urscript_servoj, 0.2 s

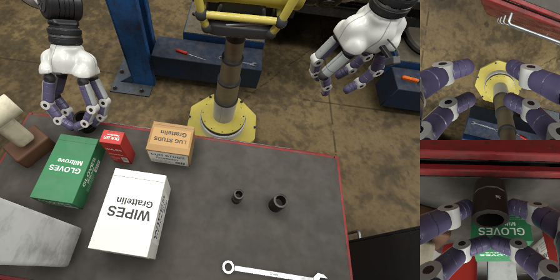R joints 135 69 -121 120 -99 69 141, 726 -503 64, 59 0 -81, 0 100 0, 47, tips 30 -36 234, 29 37 234, -29 11 226, -29 -11 226. L joints 144 40 -117 105 -49 91 -19, 561 280 187, 0 0 -100, 25 -97 0, 47, tips 29 36 235, 29 -36 234, -29 -36 235, -29 35 234. Torso joints 571. Camera 1111 -78 748, -48 0 -88, -9 100 4
servoj([2.3577, 1.2102, -2.1077, 2.0915, -1.7210, 1.2077, 2.4662]) # right
rq_move(196) # right
set_thumb([0.030, -0.036, 0.234]) # right
set_index([0.029, 0.037, 0.234]) # right
set_middle([-0.029, 0.011, 0.226]) # right
set_ring([-0.029, -0.011, 0.226]) # right
servoj([2.5203, 0.6931, -2.0484, 1.8413, -0.8549, 1.5866, -0.3358]) # left
rq_move(196) # left
set_thumb([0.029, 0.036, 0.235]) # left
set_index([0.029, -0.036, 0.234]) # left
set_middle([-0.029, -0.036, 0.235]) # left
set_ring([-0.029, 0.035, 0.234]) # left
set_torso([0.571])

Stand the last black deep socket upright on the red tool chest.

servoj([2.3703, 1.2043, -2.0885, 2.0781, -1.6939, 1.2299, 2.4516]) # right
rq_move(215) # right
set_thumb([0.029, -0.011, 0.226]) # right
set_index([0.029, 0.000, 0.222]) # right
set_middle([-0.029, 0.004, 0.223]) # right
set_ring([-0.029, -0.004, 0.223]) # right
servoj([2.5204, 0.6941, -2.0485, 1.8421, -0.8549, 1.5863, -0.3357]) # left
set_ring([-0.029, 0.036, 0.234]) # left
